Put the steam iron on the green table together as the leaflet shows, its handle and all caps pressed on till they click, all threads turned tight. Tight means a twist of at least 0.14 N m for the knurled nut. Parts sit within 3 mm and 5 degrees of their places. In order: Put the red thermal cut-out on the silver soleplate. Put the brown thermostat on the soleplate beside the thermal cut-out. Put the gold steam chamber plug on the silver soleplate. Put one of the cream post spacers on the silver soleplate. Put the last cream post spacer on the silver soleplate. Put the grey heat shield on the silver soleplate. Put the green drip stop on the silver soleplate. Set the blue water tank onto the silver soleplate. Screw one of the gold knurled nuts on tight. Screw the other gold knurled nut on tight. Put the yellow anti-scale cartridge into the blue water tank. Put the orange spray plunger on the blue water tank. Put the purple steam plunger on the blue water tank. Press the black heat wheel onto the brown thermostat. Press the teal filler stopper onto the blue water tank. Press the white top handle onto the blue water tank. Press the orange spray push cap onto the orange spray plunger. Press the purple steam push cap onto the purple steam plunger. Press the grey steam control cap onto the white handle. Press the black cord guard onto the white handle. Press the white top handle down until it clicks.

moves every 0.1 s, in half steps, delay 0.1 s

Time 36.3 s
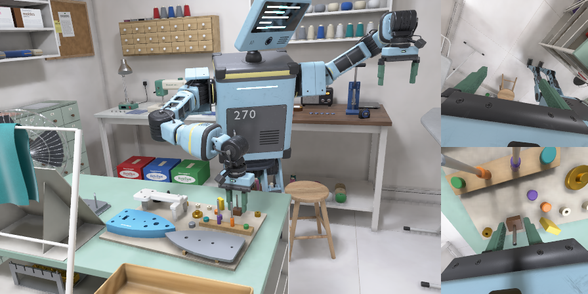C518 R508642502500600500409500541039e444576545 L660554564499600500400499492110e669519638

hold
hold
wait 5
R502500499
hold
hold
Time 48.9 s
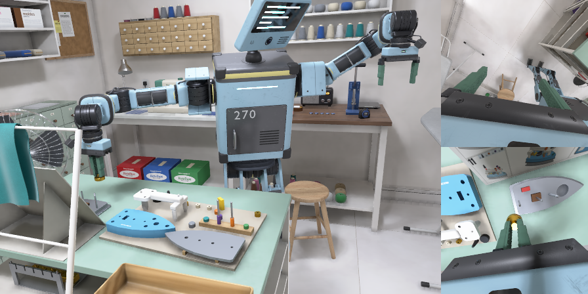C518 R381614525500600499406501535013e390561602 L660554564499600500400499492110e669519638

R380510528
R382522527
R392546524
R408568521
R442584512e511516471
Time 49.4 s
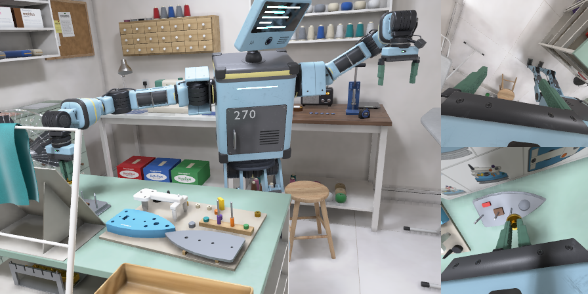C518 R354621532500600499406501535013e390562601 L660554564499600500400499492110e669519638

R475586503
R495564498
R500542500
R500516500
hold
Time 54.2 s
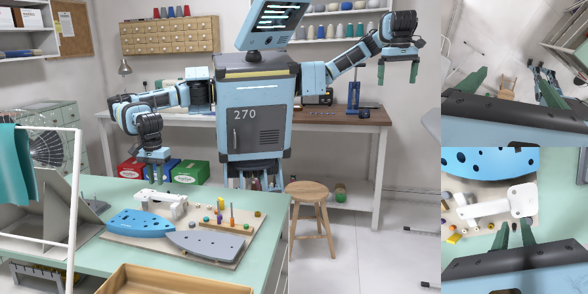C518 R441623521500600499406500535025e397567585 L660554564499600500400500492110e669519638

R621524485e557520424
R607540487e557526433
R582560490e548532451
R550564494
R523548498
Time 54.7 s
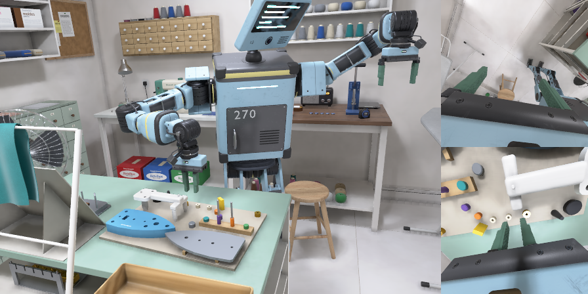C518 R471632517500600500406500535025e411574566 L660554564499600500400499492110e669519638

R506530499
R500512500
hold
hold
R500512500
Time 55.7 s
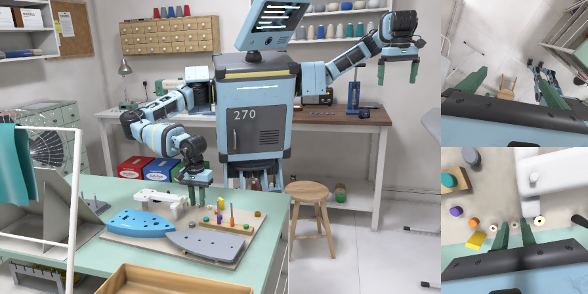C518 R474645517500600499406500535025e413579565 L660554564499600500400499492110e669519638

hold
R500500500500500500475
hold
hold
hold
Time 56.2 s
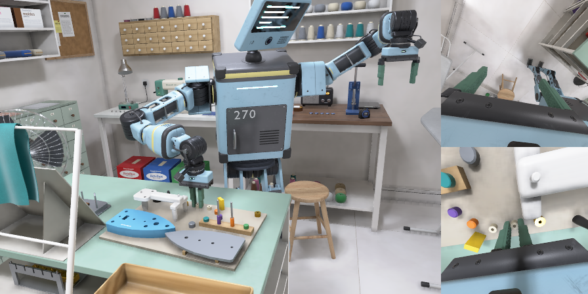C518 R474645517500600499406500535015e413579565 L660554564499600500400499492110e669519638

hold
hold
R500482500
R498460501
R487432500
R470416501
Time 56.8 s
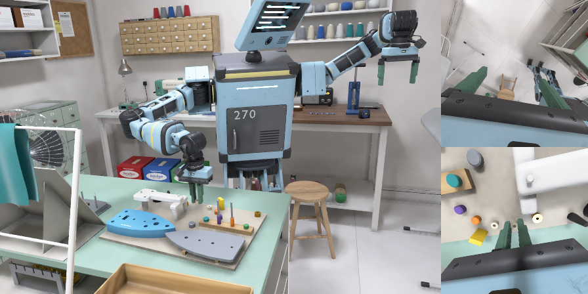C518 R473639517500600499406500535015e413578565 L660554564499600500400499492110e669519638

R439418502
R409434503e451458550
R389456504
R380476503
R376492505
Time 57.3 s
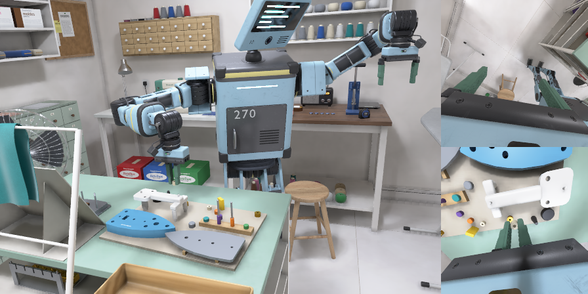C518 R448621518500600499406501535015e400567579 L660554564499600500400499492110e669519638

R376496503
R377498502
R377500502
R377502502
R376502503
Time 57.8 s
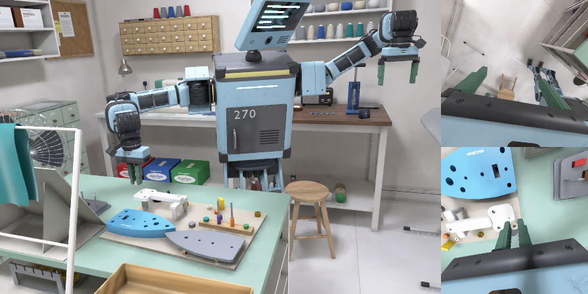C518 R418621519500600499406501535015e393565592 L660554564499600500400499492110e669519638

R376504503
R378506504
R393512504499500503500
R410516502
R447520501
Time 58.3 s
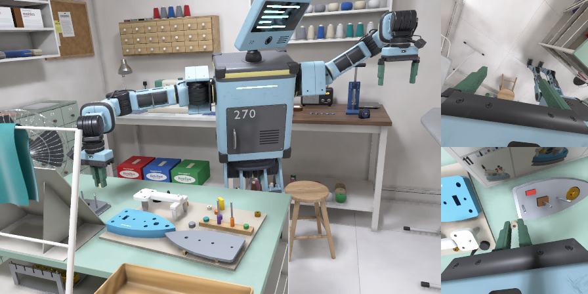C518 R387623521500600499406500535015e391563598 L660554564499600500400499492110e669519638

R479520499
R496512500
R500504500
hold
hold
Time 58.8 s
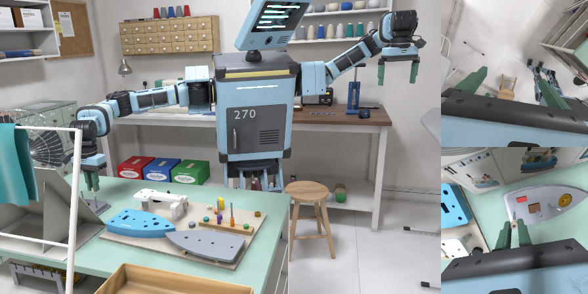C518 R382626521499600499406500535015e391564598 L660554564499600500400499492110e669519638

hold
R500504500
R499508498
R499512498
R500512500
R500512500
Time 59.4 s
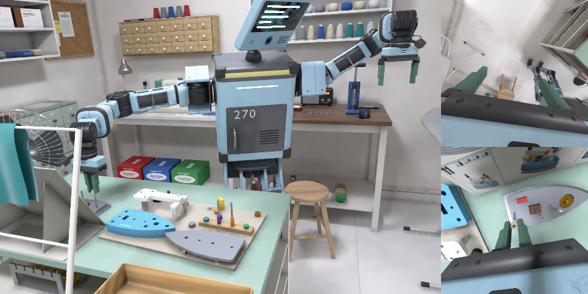C518 R382628520499600499406500535015e391565597 L660554564499600500400499492110e669519638

R500510500
R500506500
hold
hold
R500514500
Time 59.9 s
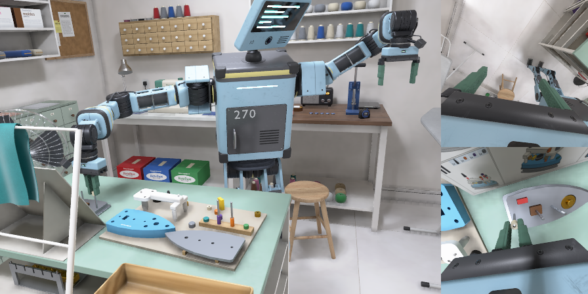C518 R382630521499600499406500535015e391565597 L660554564499600500400499492110e669519638

R500530500e502500495
R500538500
R499536498
R498538501
R498536501
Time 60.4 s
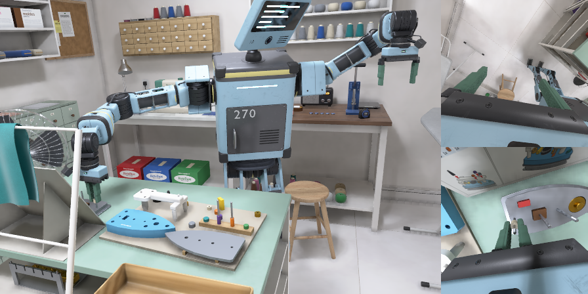C518 R382639520499600499406500535015e392567596 L660554564499600500400499492110e669519638

R500528500
R499518498
R499510498
hold
hold
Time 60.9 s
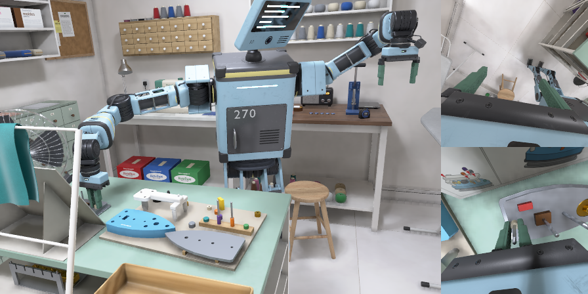C518 R382643520499600499406500535015e393568595 L660554564499600500400499492110e669519638

hold
R499502498
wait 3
R499502498500500500510
R499502498500500500507
hold
hold
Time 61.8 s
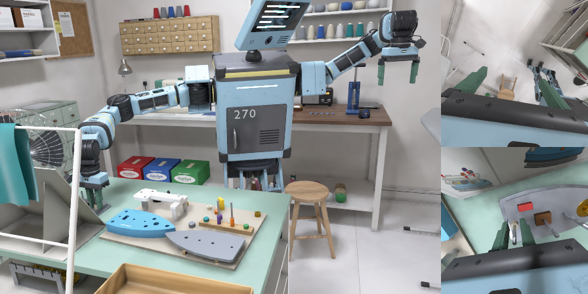C518 R382643520500600499406500535023e393568595 L660554564499600500400499492110e669519638

R501490502
R501472502
R501446502
R503420501
R522416499
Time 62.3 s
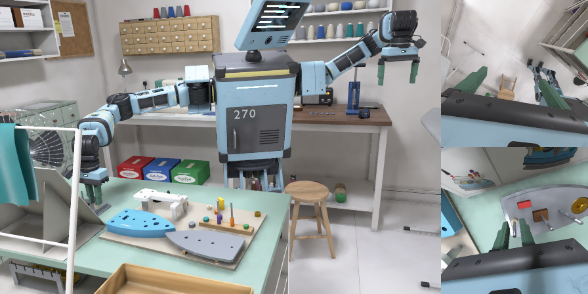C518 R382637520499600499406500535022e392566596 L660554564499600500400499492110e669519638

R566440495500504500500
R607470492500506500500
R626488490500506500500
R631496491502506499503
R631500491501506497500
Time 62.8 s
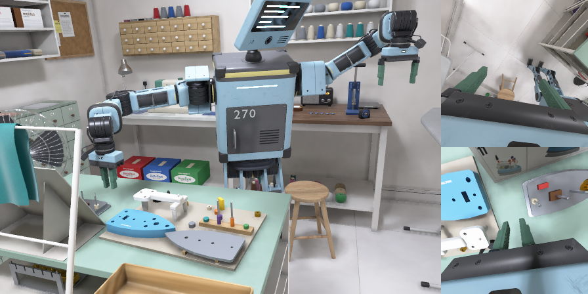C518 R402623519499600499408500538022e392564596 L660554564499600500400499492110e669519638

R628500491501506497500e519506456
R628500491
R630498490500504500500
R629500492500506500500
R629500492500506500500
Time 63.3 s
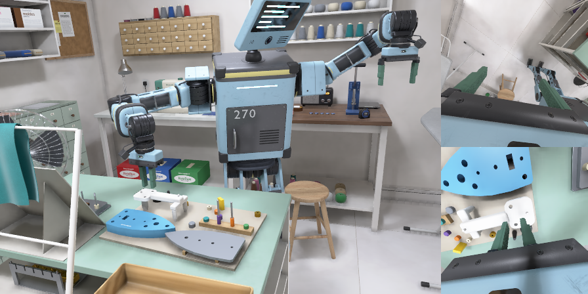C518 R440623516499600499410500543025e400568580 L660554564499600500400499492110e669519638

R628504491499506498500
R628510491501506497500e560516430
R625524492502506499500e567518431
R611540492500506500500e568524442
R586560495500506500500
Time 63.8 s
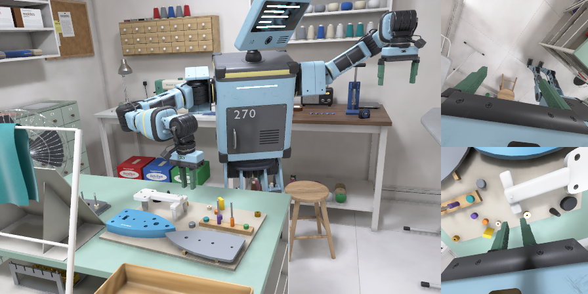C518 R474627513500600500412500548025e416574561 L660554564500600500400500492110e669519638

R556562496
R524550500499502498500
R504528498
R498512501
R500504500
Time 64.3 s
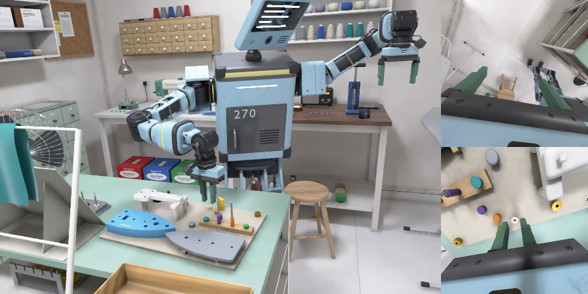C518 R484638512500600499414500551025e422579558 L660554564499600500400499492110e669519638

hold
hold
R500512500
R500526500
R500530500501500502500
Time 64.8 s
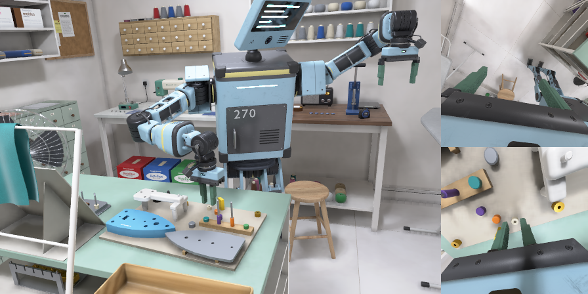C518 R484642512500600499414501550025e422581559 L660554564499600500400499492110e669519638

R500522500
R500512500
hold
hold
R501500502500500500475
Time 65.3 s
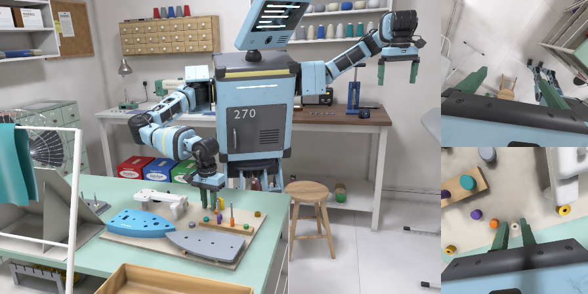C518 R484645512500600500414500551025e422582559 L660554564499600500400499492110e669519638

hold
R500500500
hold
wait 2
R500494500
R500484500
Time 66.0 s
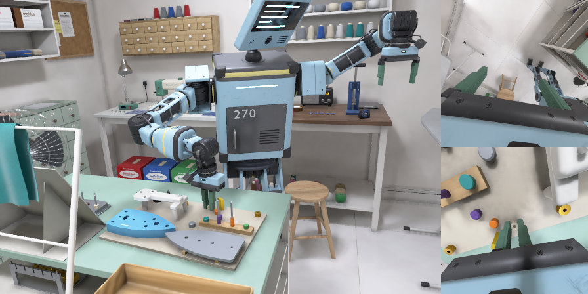C518 R484644512500600500414500551015e422582559 L660554564499600500400499492110e669519638

R496458500
R485434501500498500500
R457420503500496500500e463456515
R427420510502496499500
R402436513502496499500
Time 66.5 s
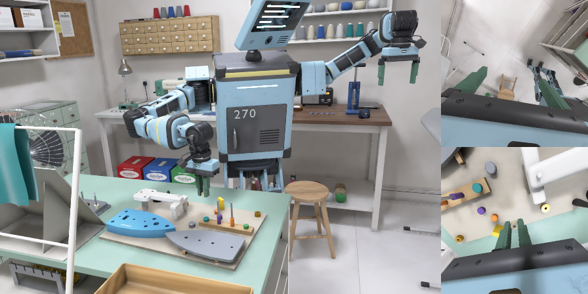C518 R478630513500600499413500549015e418576560 L660554564499600500400499492110e669519638

R390458514500496500500
R381480514501496502500
R379490515501494502500
R379498515
R378500513500496500500
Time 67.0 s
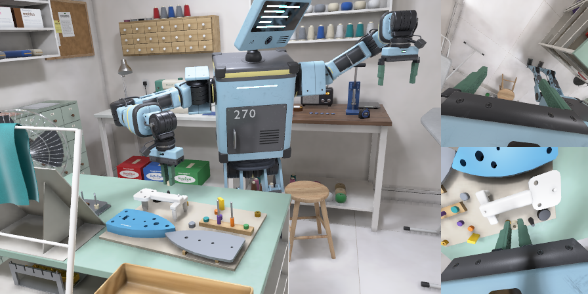C518 R447622517500600499411500545015e402569577 L660554564499600500400499492110e669519638

R376502514500496500500
R379500515500496500500
R379500515500496500500
R379500515501496502500
R376500514501496502500
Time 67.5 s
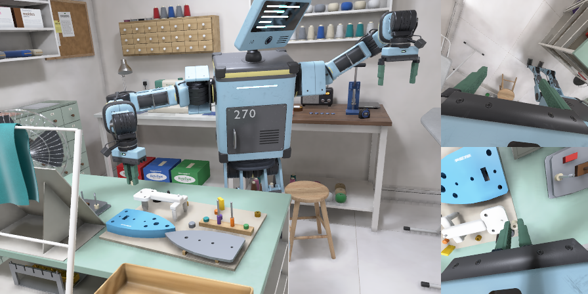C518 R414622521500600500409500542015e392565595 L660554564499600500400499492110e669519638

R379500515500494500500
R379500515
R379500515499496503500
R378502513499496503500
R381504514500496500500
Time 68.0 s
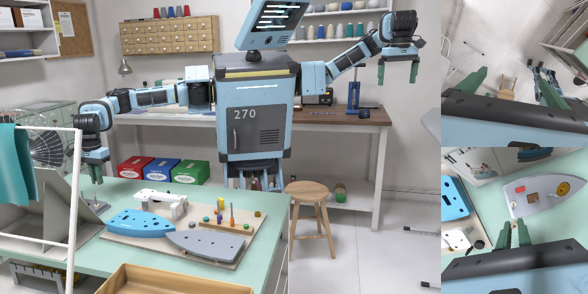C518 R378622526500600500407500537015e390562603 L660554564499600500400499492110e669519638

R393510513500496500500
R412514510501496502500
R445518506e506500484
R476518500
R495510498
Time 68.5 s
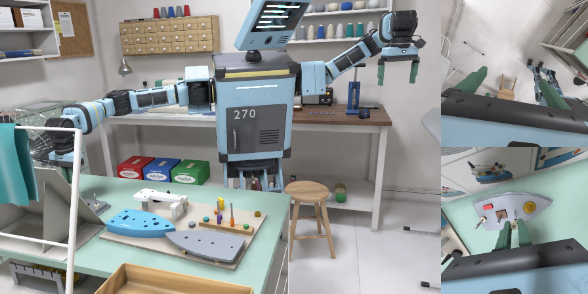C518 R359625529500600500406500535015e391563599 L660554564499600500400499492110e669519638

hold
hold
hold
R500502500
R500508500498498501500
R499512498
